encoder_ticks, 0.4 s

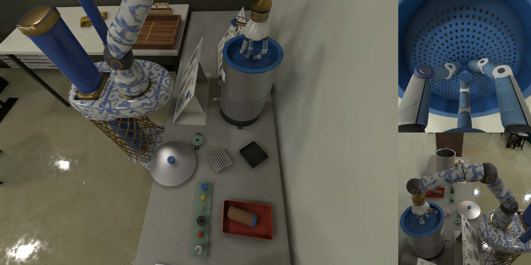R joints -7 34 2 73 -1 73 -26, 593 75 1091, 1 0 -100, 82 57 0, 15, tips 0 -14 144, 14 7 145, -14 8 144. Torso joints 580. Camera 478 -576 1593, -11 48 -87, 99 10 -7
1968,2430,2066,2880,2038,2879,1749,15,0,-14,144,14,7,145,-14,8,144,580

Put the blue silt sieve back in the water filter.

1967,2428,2066,2880,2037,2880,1750,13,0,-16,144,15,8,146,-14,8,145,580
